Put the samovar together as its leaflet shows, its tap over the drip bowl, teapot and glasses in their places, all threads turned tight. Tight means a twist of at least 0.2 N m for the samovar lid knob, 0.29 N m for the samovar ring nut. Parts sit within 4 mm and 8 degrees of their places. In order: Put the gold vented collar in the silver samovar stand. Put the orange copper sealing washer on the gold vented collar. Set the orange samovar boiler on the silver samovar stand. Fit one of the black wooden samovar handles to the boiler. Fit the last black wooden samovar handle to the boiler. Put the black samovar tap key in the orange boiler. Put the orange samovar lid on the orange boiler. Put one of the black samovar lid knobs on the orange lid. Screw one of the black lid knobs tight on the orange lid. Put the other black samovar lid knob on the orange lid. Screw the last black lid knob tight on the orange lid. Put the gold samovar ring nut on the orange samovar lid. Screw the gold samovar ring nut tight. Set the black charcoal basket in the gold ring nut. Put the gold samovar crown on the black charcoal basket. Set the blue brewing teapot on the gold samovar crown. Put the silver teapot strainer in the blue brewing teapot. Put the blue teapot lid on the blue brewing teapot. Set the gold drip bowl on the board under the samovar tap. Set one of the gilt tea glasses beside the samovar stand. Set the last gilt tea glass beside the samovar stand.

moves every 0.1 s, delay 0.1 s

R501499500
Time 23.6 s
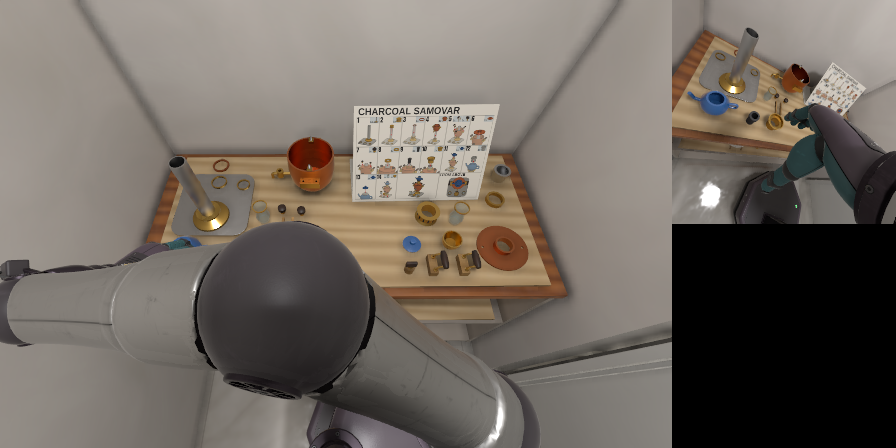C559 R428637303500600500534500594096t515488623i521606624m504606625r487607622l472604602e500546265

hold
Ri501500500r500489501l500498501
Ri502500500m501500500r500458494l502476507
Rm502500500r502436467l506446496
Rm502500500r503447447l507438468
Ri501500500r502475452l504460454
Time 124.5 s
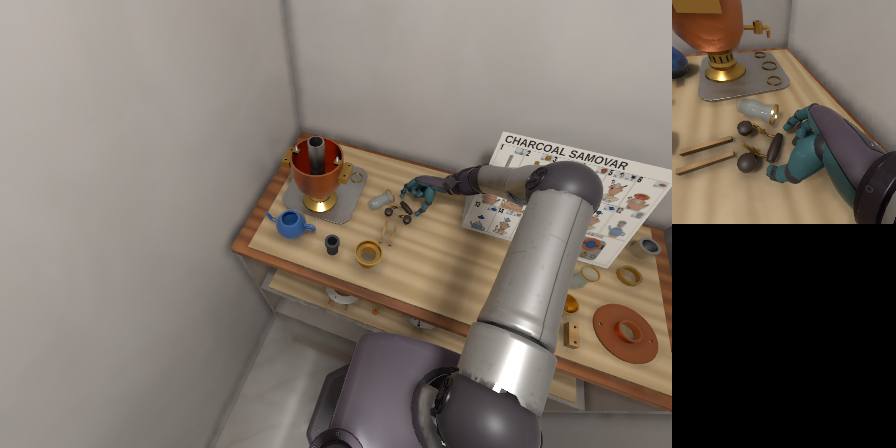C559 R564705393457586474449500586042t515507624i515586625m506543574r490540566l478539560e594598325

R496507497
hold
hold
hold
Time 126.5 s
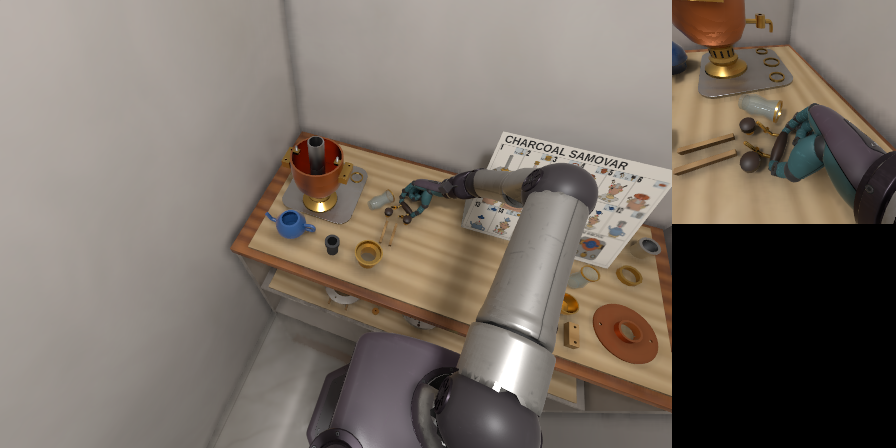C559 R562708393457586474449500586030t515515624i515575625m506543571r490540564l479539557e593599325

R500494499m500500497l501500497
R500489499m500500497r500500497
R500484499
R500482499m500500497r500500497l500500498e502488496
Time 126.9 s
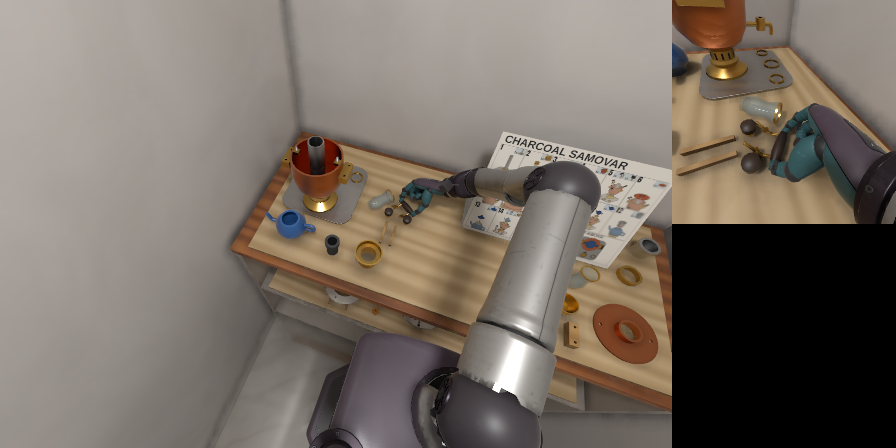C559 R562706393457586474449500586029t515515624i516576625m506544568r491540560l480539554e593598325

R500483499
R500487499
Rm500501498r499501499l500501499
R500496499
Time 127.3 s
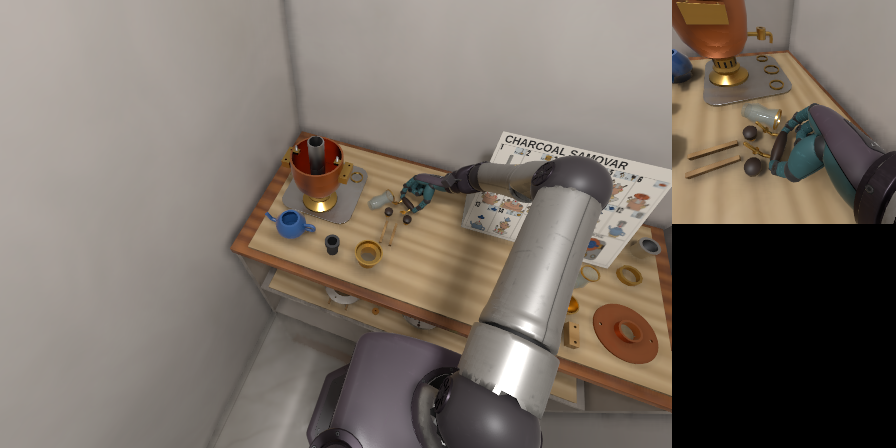C559 R562700393457586474449500586029t515515624i516576625m506544565r491540558l479539553e594594324

hold
Rt503530493m500501498r500501499l500501499
hold
hold
Rr500501499l500501499
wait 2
R499489495r499502499
R497478489
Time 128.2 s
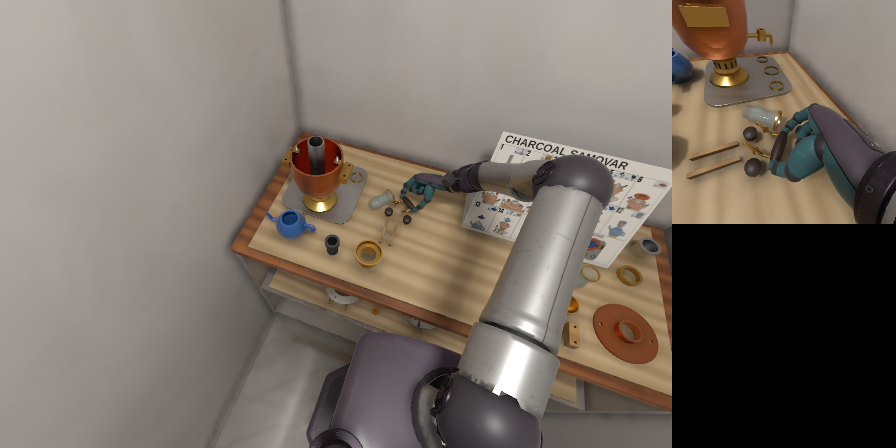C559 R562700393457586474449500586030t515515624i516576625m506545562r490542556l478542551e594593324

R496463479
R495452469
R497447458e505442467
R501448449
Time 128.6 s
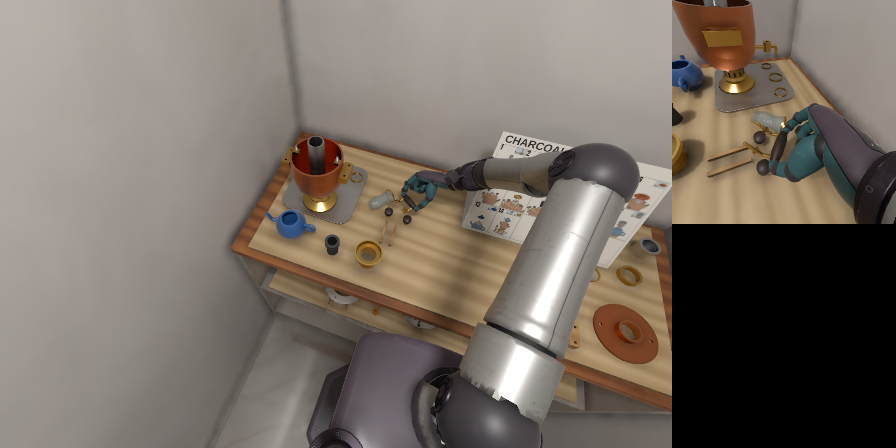C559 R561690387457586474449500586030t515515624i516576625m506545562r490543555l478542550e594582319

R508463445
R515481445
R523508454
R528529467t504530493e527516491
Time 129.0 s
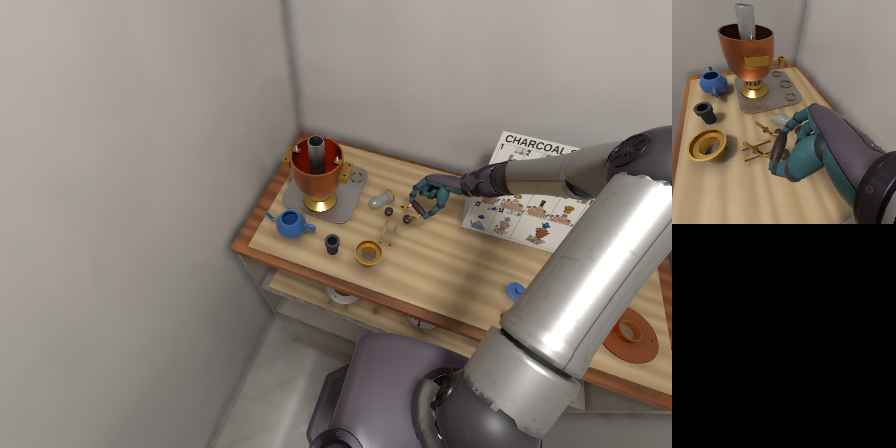C559 R563677371457587475449500586030t515515624i516576625m506545562r490543555l478542550e597565307

R524541491
R515540514
R499530539
R488518555500500500500
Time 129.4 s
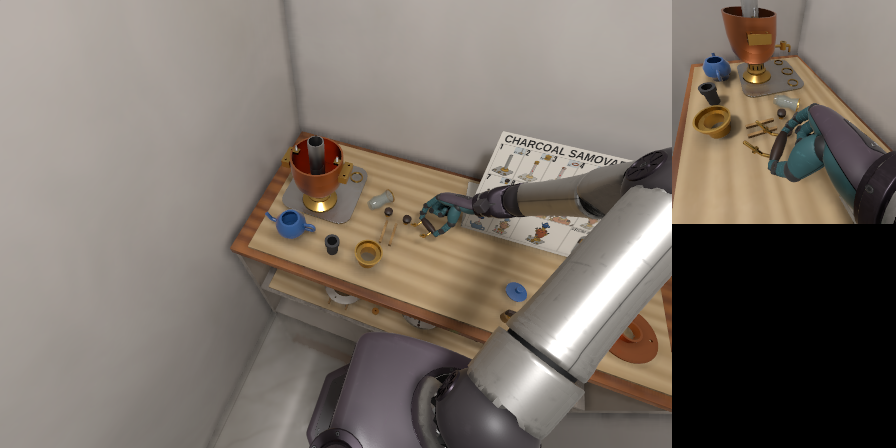C559 R571688365457586474449500586030t516515624i516576625m506545562r490543555l478542550e603572307

R480505562e476528533
R478495559e475522528
R481487546
R486484533
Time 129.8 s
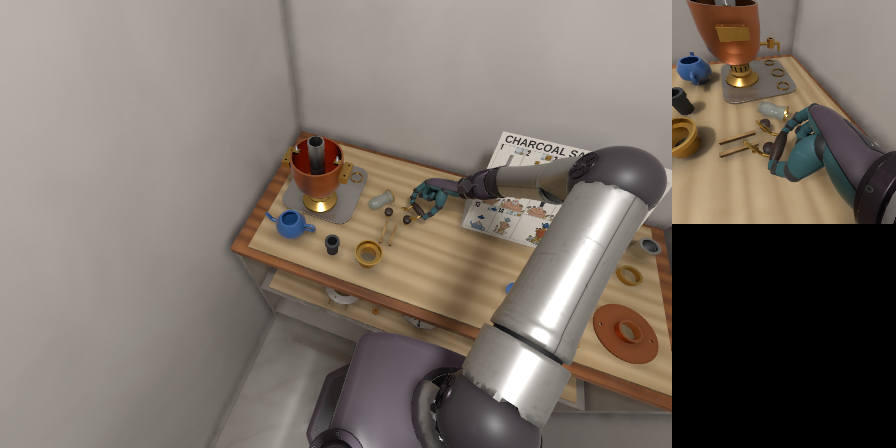C559 R566692384456586473448500586030t517515624i516576625m506545562r490543555l478542550e597583318

R493487518
R497492508
hold
hold
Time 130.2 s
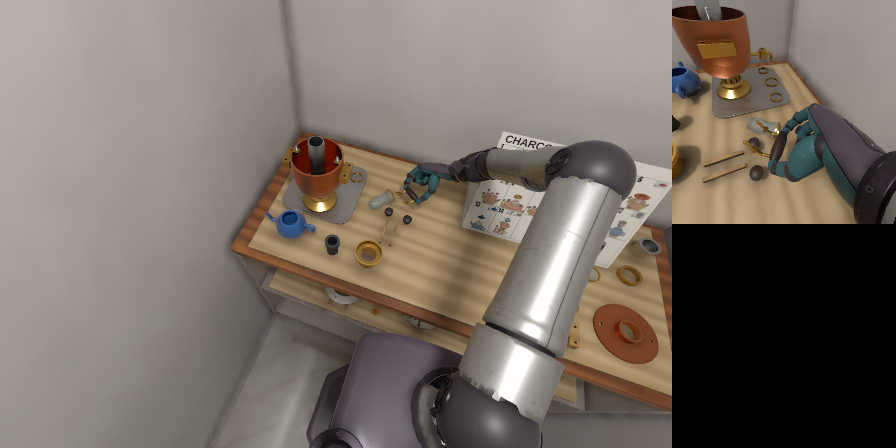C559 R562688393457586474449500586030t517515624i516576625m506545562r490543555l478542550e592584321

hold
hold
R499499498501499500500
R498498495501495499500
R495497492502489497500
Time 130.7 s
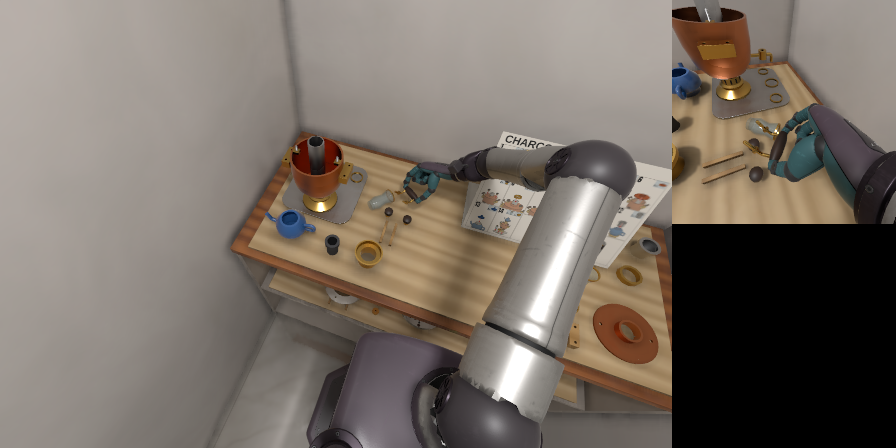C559 R562688393457586474448500586030t517515624i516576625m506545562r490543555l478542550e592583321

R491496488504483495500
R488495485506477493500
R487494482508473492500e481489505
R486492482510470491500
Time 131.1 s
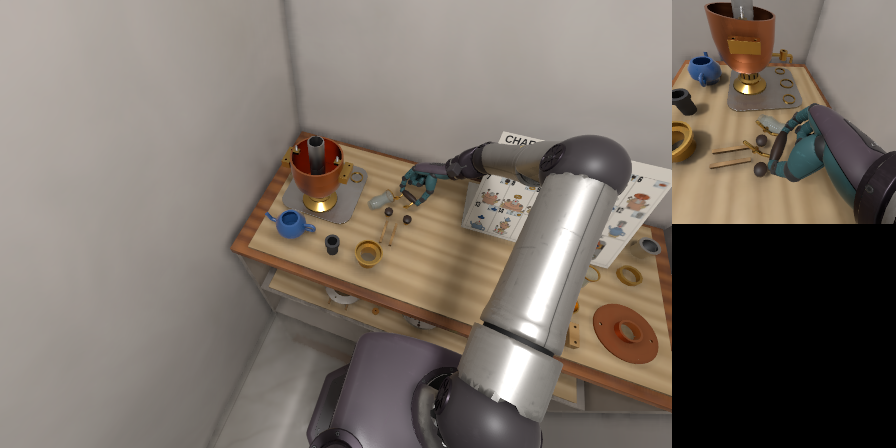C559 R560687389468590471432499573030t517515624i516576625m506545562r490543555l478542550e590582322

R487490483513469490500
R487489484516469490500
R488489485519469490500e484477494
R489489486522470491500e487475491
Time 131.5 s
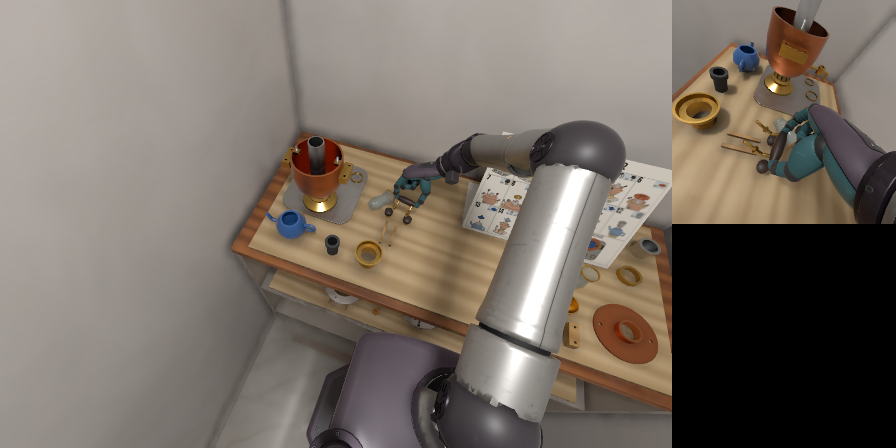C559 R556684383488597478411499545030t517515624i516576625m506545562r490543555l478542550e584576322

R490489488524471492500e492475488
R491489489526472494500e500477485
R492489490527474496500e507481484
R493490491527475499500e513485483
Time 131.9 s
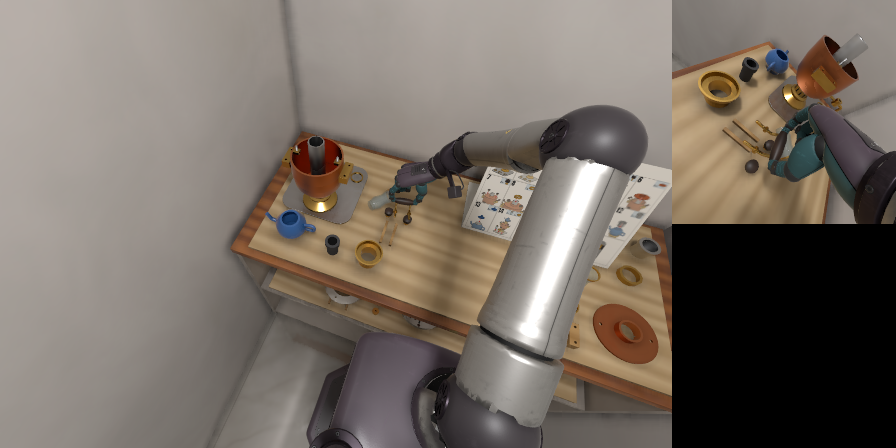C559 R553681381500600504401499512030t517515624i516576625m506545562r490543555l478542550e581567318

R494490492528476501500e519490483
R494491493528476503500e525495483
R495490493528477505500e529500483
R495490494528477507500e533506484
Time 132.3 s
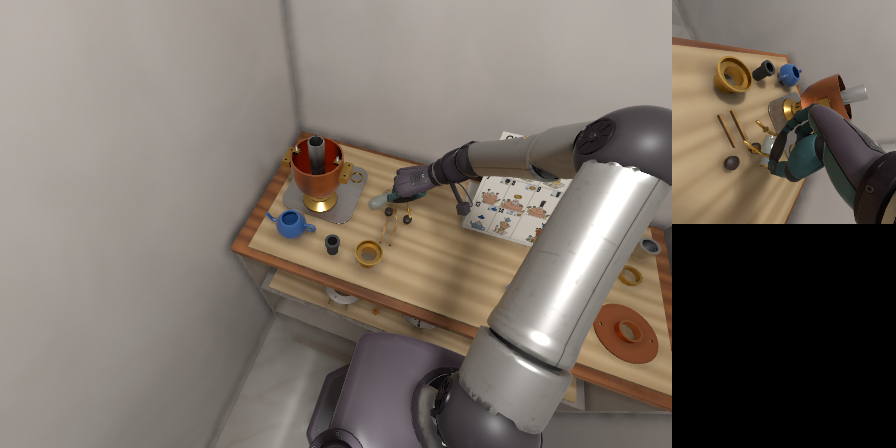C559 R551678380493593535401499484030t517515624i516576625m506545562r490543555l478542550e586563312

R495490494529477509500e536512485
R494490494530476511500
R494488493531475514500
R494486493532473518500e539534491
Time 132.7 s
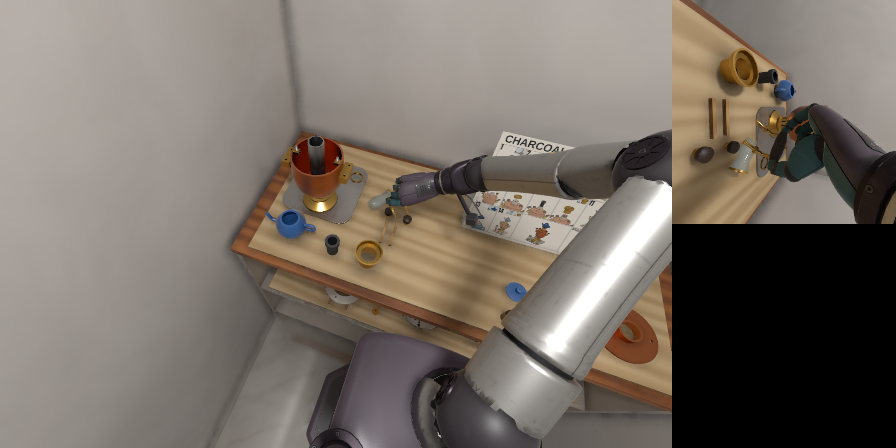C559 R548674379471575559410498457030t517515624i516576625m506545562r490543555l478542550e598566307

R493483493533471522500e535541496
R493481492531471525500e528546502
R493480491527473526500e520546507
R494480490523475525500e512543510
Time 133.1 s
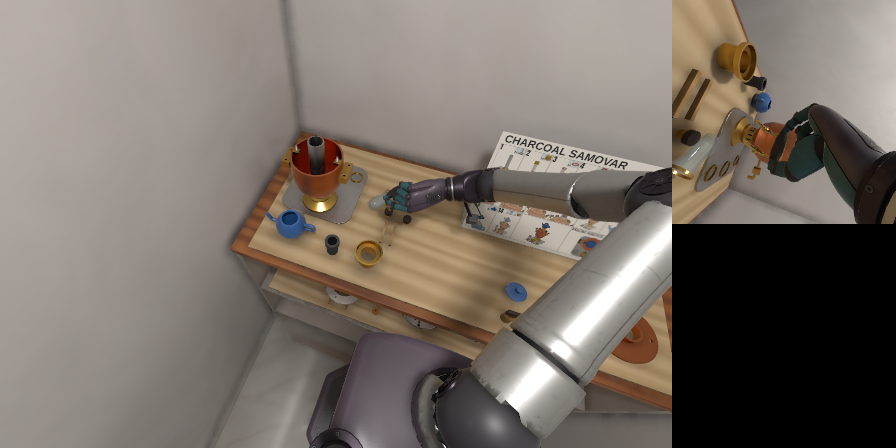C559 R544667377435540564429498430030t517515624i516576625m506545562r490543555l478542550e610578305

R494478490519478523500e505536512
R494477490516480522500e501532512
R495474489513482521500e498526512
R496472488511484519500e497519510
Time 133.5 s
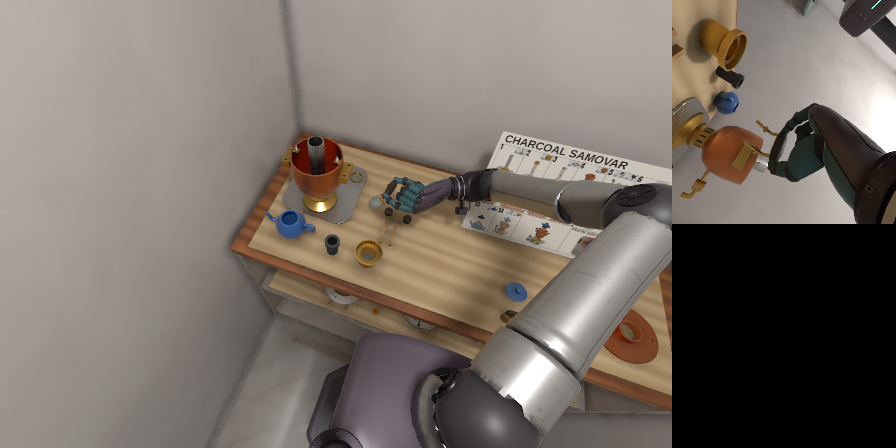C559 R541658373414506550450499414030t517515624i516576625m506545562r490543555l478542550e613590308

R497469486509487518500e496509507
R499466485507489516500e496501504
R500465484506492514500e497494501
R502468485505495511500e499490498
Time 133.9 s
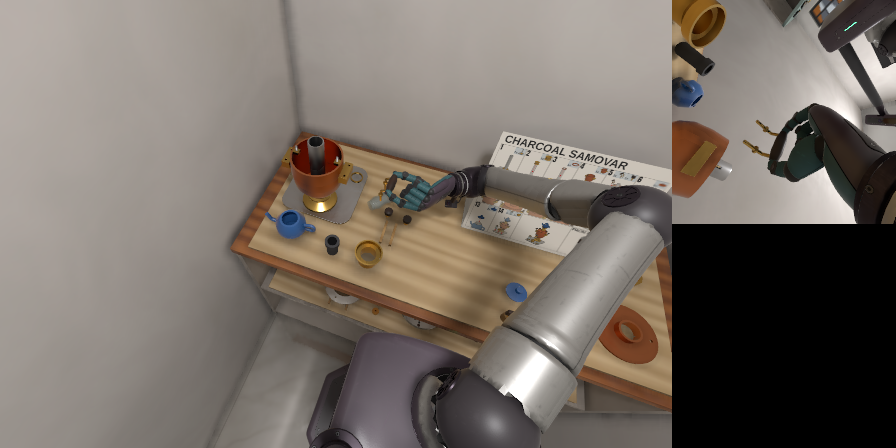C559 R540647368408484536464499407030t517515624i516576625m506545562r490543555l478542550e612594311

R502476488503497508500e500490496
R502485493t501530493
hold
hold
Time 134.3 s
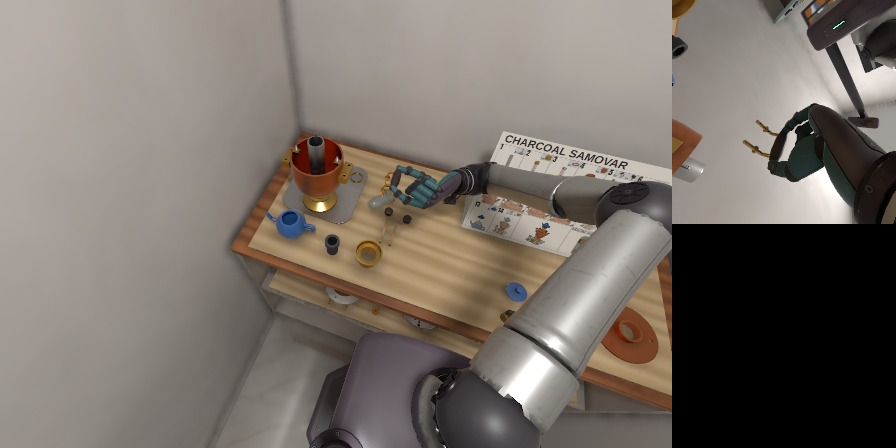C559 R541639365409475532467499406030t517515624i516576625m506545562r490543555l478542550e612591310

hold
R494499506
R487499514
R477499527
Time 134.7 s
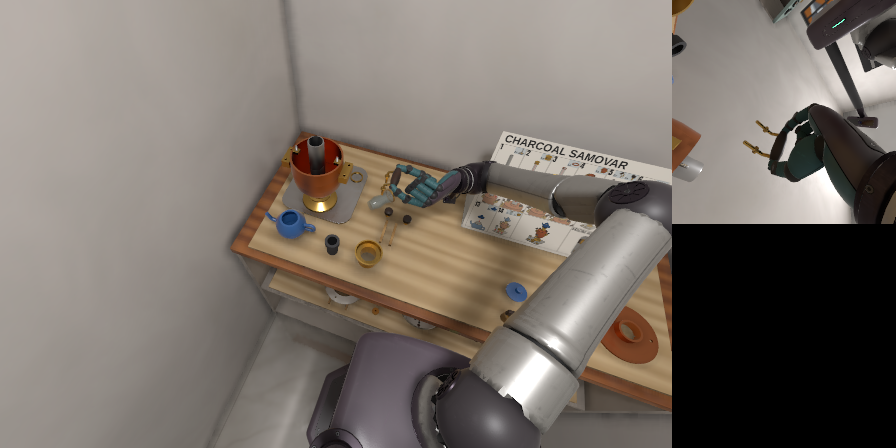C559 R540639366409475532467499405030t516515624i516576625m506545562r490543555l478542550e611591310

R470500536
R463505544501500500500
R460511547
R462519543
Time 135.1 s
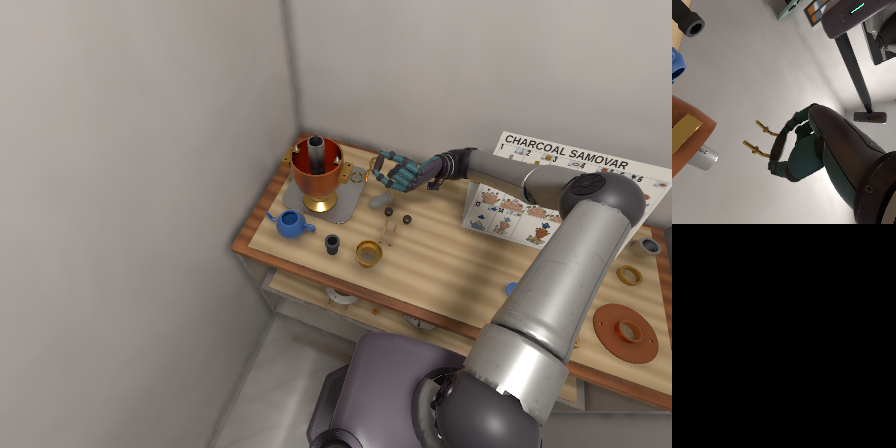C559 R530639378408474531468499405030t516515624i516576625m506545562r490543555l478542550e604596318

R467525536
R477527524e474538518
R487526514
R495517505
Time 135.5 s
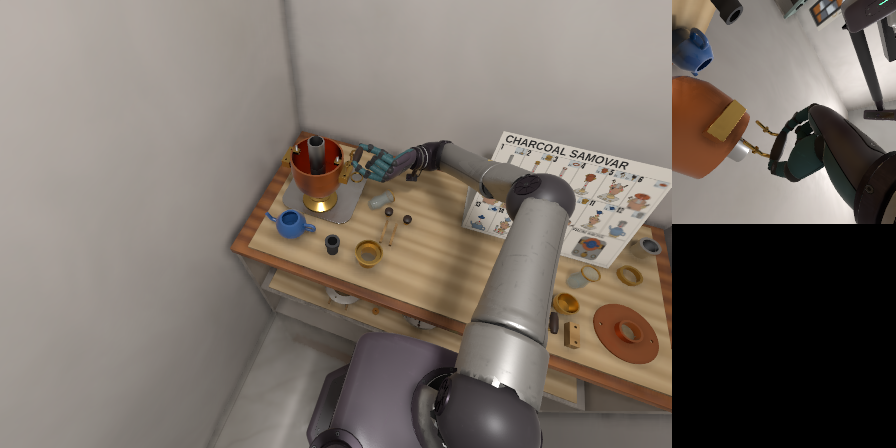C559 R519647390408474531468500405030t516515624i516576625m506545562r490543555l478542550e592608327

R499508501
hold
R500500499
hold
hold
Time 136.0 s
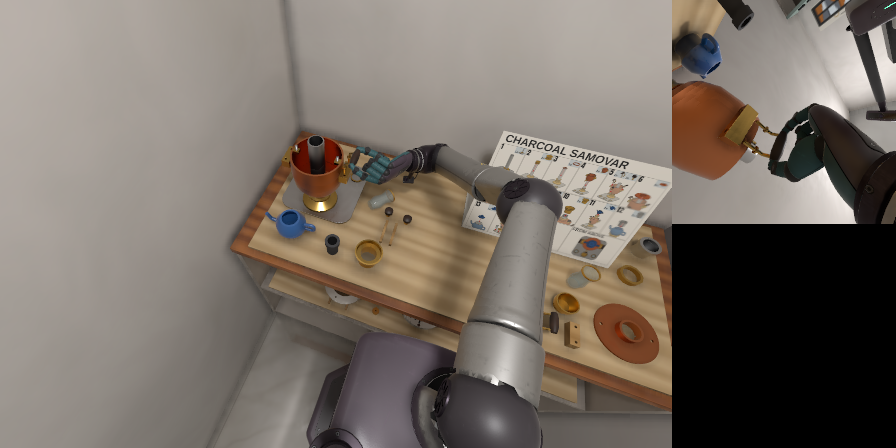C559 R518650391409474531468500405030t516515624i516576625m506545562r490543555l478542550e590612328

hold
R501501498501501502500
R502504499501502503500
R502506499
R501505499
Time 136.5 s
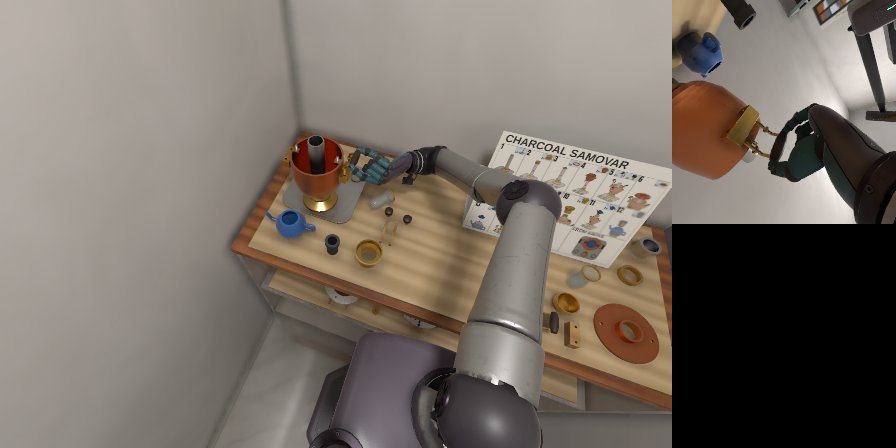C559 R519651391410472533466499406030t516515624i516576625m506545562r490543555l478542550e590613328

R500505498
R500505498
hold
hold
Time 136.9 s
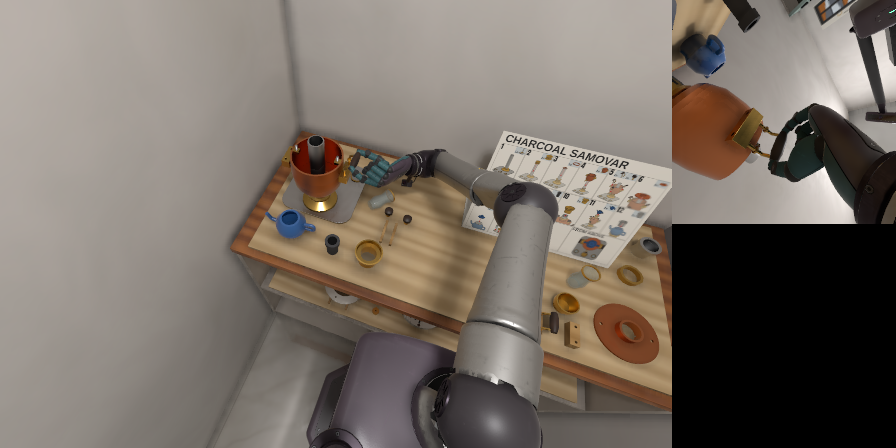C559 R519653391410472533466499406030t516515624i516576625m506545562r490543555l478542550e590615328

hold
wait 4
R500502499
R500506499
R500509498
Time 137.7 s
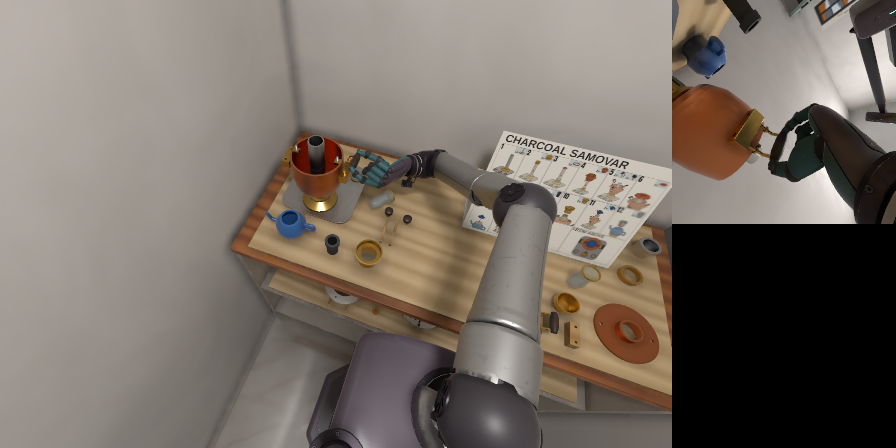C559 R519654391410472533466499406030t516515624i516576625m506545562r490543555l478542550e589616328

R501509498
R501508498
R500507498
R500504499
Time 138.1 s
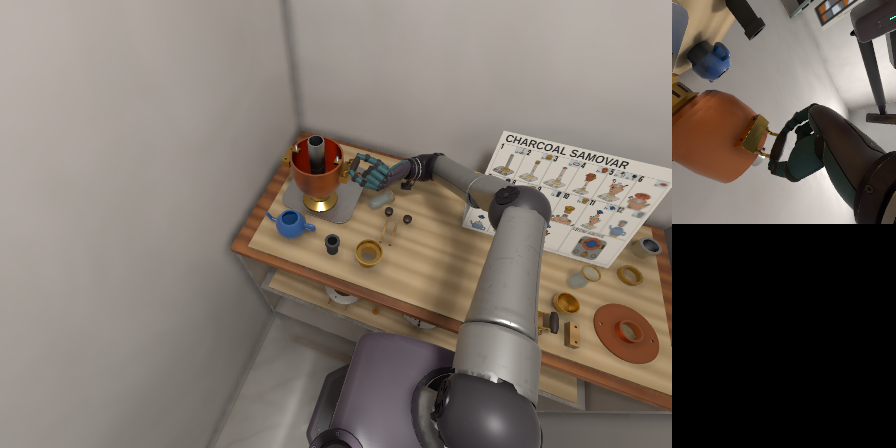C559 R519657391410472533466499406030t516515624i516576625m506545562r490543555l478542550e588618329

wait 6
Rt502515498i501485497
Rt501500500i500499500
Rt500498500i500502500
Rt500496500i500504500
